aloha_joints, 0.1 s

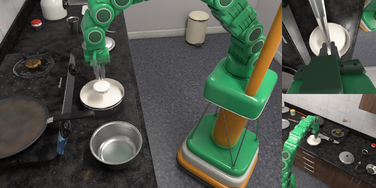R joints -61 16 5 13 -10 27 96, 482 579 136, 4 -5 -100, -64 -77 1, 16. Camera -126 1096 750, 44 -58 -68, -80 -60 0
[-1.064, 0.273, 0.079, 0.227, -0.170, 0.475, 1.671, 0.17]

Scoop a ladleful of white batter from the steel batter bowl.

[-1.081, 0.270, 0.065, 0.233, -0.150, 0.473, 1.742, 0.00]
